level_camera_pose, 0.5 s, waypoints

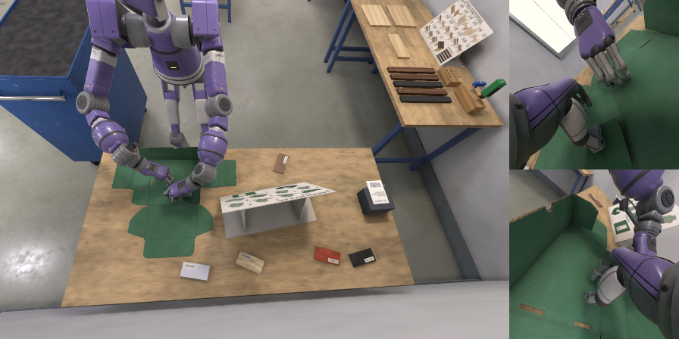R -345 1020 440, 0 99 -11, 100 -1 -10, 25, tips 17 28 124, 21 68 125, 4 67 125, -12 68 122. L -267 1025 354, -15 96 -22, 95 20 23, 26, tips 16 -18 106, 16 -75 107, 6 -44 74, -10 -40 66. Base. Camera 1039, 7 89 45, 100 -8 0
R414755360500599489600499490025t500500500i500500500m500500500r500500500 L433756338485596478595520523026t500500500i500500500m500500500r500500500 B500500500

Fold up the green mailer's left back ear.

R413759360499600490600500491030t494495501i501500500 L438749338484596479595521523026t500501500i500501500m500499499r500500499
